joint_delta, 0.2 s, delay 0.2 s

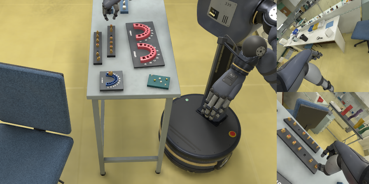R joints -39 32 56 123 49 -73 7, 286 -554 93, 1 0 -100, 90 -43 1, 12, tips 15 28 124, 16 66 126, 7 44 74, -10 40 66, -21 39 60. L joints 60 48 -24 112 56 -108 34, 533 298 334, 0 0 -100, -100 0 0, 96, tips 15 12 123, 21 -106 124, 4 -106 125, -13 -107 122, -28 -104 102. Torso joints 747. Base. Camera 1223 611 1178, -47 -46 -75, -73 69 3

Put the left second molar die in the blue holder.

R525449469484374505595501t500500500i500500500m500500499r500500500l500500500 B500500500
